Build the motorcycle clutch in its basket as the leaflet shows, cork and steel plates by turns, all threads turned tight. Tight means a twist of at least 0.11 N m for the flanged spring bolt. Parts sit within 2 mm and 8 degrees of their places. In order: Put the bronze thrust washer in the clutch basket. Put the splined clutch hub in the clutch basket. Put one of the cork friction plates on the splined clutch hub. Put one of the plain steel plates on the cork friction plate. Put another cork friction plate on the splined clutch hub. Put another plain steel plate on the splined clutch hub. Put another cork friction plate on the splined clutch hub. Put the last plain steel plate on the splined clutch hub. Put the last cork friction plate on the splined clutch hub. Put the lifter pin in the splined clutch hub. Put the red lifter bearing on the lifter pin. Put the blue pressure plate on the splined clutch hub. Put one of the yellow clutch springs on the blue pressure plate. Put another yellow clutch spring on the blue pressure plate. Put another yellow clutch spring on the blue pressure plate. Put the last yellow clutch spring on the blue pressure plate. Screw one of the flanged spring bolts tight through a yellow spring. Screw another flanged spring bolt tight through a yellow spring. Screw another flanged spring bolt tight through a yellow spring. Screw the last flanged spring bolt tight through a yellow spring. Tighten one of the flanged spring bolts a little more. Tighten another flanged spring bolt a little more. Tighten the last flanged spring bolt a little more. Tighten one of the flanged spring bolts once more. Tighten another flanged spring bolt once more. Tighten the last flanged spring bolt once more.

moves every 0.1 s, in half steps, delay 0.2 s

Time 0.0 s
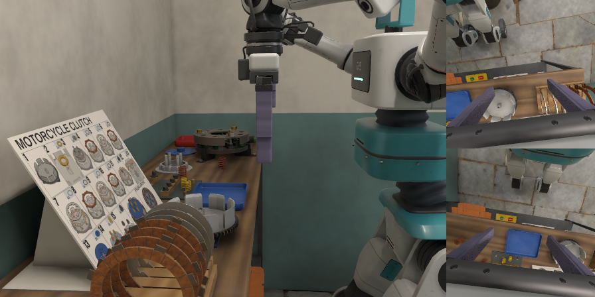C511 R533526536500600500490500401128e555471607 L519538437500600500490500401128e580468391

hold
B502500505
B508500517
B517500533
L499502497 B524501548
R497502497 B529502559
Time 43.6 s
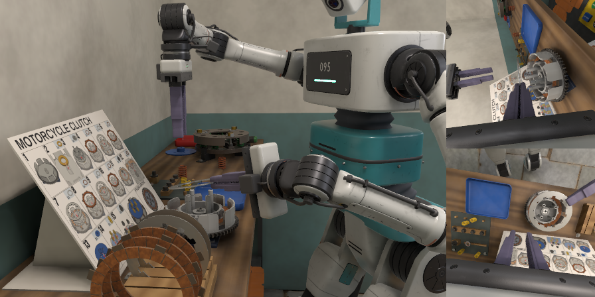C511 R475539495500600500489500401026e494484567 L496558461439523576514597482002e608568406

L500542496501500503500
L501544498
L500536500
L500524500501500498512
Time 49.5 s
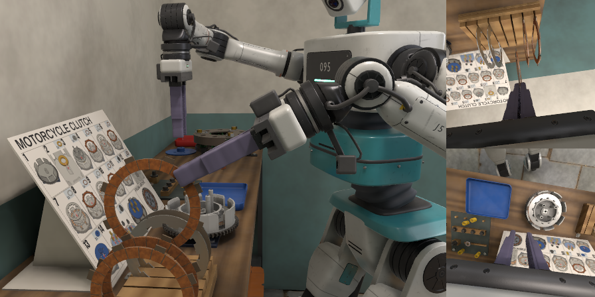C511 R475539495500600500489500401026e494484567 L486532389412547511488501401002e609540381

L500484563550506479500
L504504584555506477500
L506520596553506476500
L507530598547506480500
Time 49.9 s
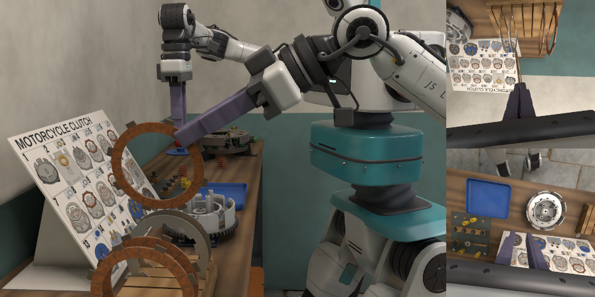C511 R475539495500600500489500401026e494484567 L486523397418551524487524404002e602533378

L508534596542506483500
L508536592542506483500
L508536590543506481500e487546525
L509544594543506481500
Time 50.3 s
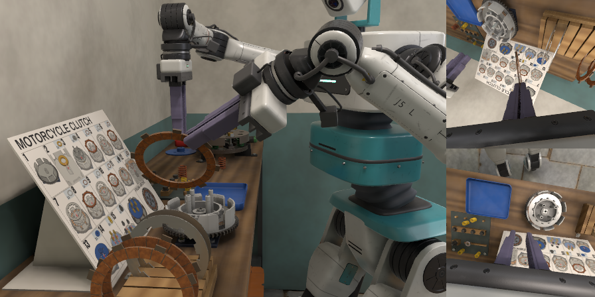C511 R475539495500600500489500401026e494484567 L488529418428551546490559420002e597538380

L509550599544506482500
L509558599550506479500
L507564594553506476500
L504568573548506479500
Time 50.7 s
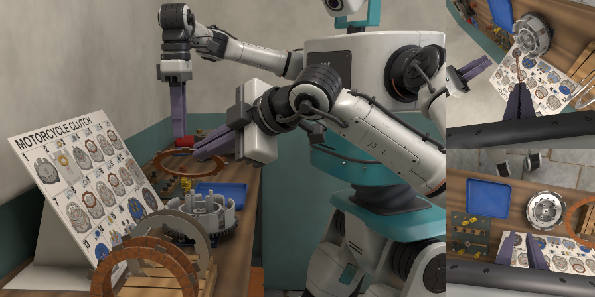C511 R475539495500600500489500401026e494484567 L489537437436544563497581441002e596549387

L504564554537504483500
L502550531522502489500
L502534512508502497500
L501518503
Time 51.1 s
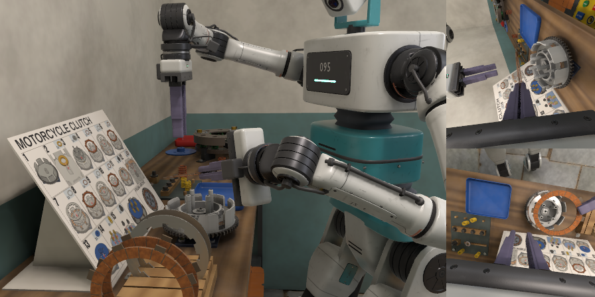C511 R475539495500600500489500401026e494484567 L491553456445525580511597478002e598563399

hold
hold
hold
L500514496
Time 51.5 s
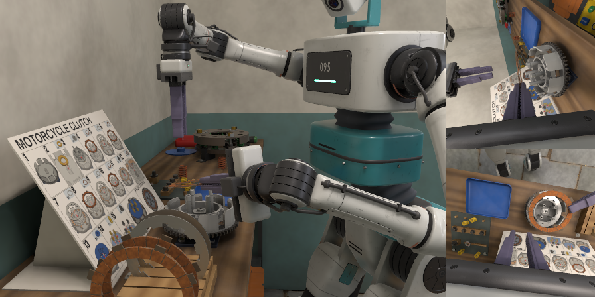C511 R475539495500600500489500401026e494484567 L491558458447523581512597481002e599565402

L498532495501500498500
L497544497
L500546500
L500536500500498500500
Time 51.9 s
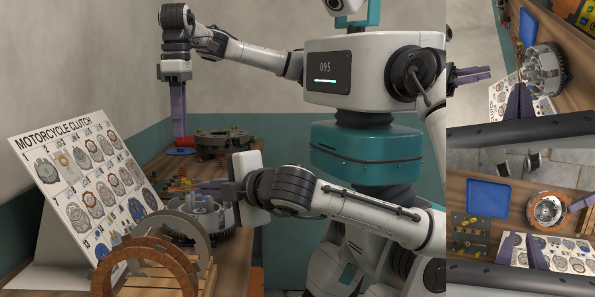C511 R475539495500600500489500401026e494484567 L491561457447523581513597481002e599565402

L501524498500498500511
L500512500
hold
hold
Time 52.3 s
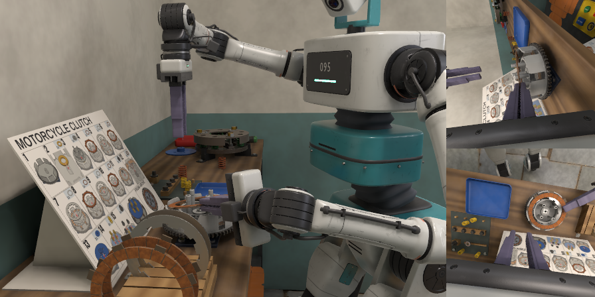C511 R475539495500600500489500401026e494484567 L491569457446523581513597481002e601568405

hold
hold
hold
L508498486
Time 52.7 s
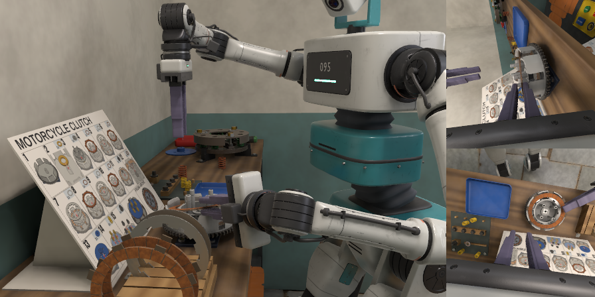C511 R475539495500600500489500401026e494484567 L491569457446523581513597481013e601568405

L518494473498500499507
L527488455493500501500
L533482440483500504500
L531474435462502508500
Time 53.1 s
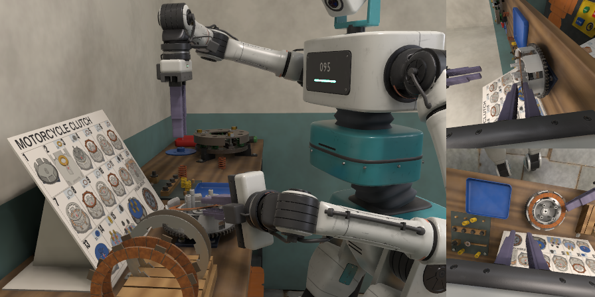C511 R475539495500600500489500401026e494484567 L492569455446523581513597481013e603567404

L523470434440504514500
L514466428432504518500
L510462422430504519500
L508460419428504518500
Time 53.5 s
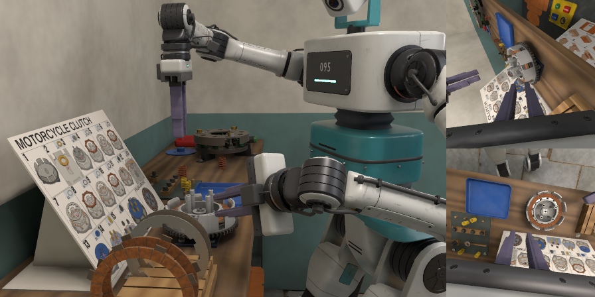C511 R475539495500600500489500401026e494484567 L499563440445541572506589454020e608557393

L503460419428502518500
L499468428430502517500
L492480440430504517500
L483496456437502515500
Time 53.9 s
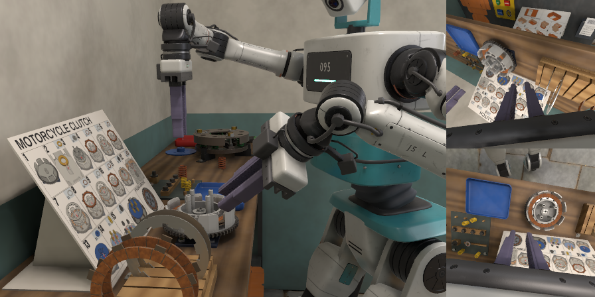C511 R475539495500600500489500401026e494484567 L501555422438566543495551414020e610540382

L477508471449502514500
L477514486471502508500
L482516497490500503500
L489510500
